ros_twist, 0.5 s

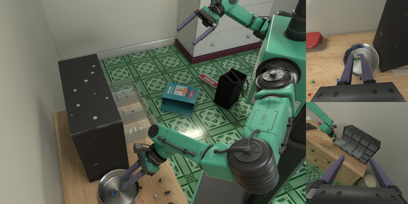R 408 -81 376, 46 80 -39, 88 -37 29, 80. L 427 460 98, 53 52 -67, 70 -72 0, 20. Camera 174 775 871, 29 -64 -71, -91 -41 -1

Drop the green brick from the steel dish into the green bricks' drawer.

right_twist: {linear: {x: 0.000, y: 0.000, z: 0.000}, angular: {x: 0.00, y: 0.00, z: 0.00}}
right_gripper: {position: 0.080}
left_twist: {linear: {x: -0.002, y: -0.005, z: 0.009}, angular: {x: 0.00, y: 0.00, z: 0.00}}
left_gripper: {position: 0.000}
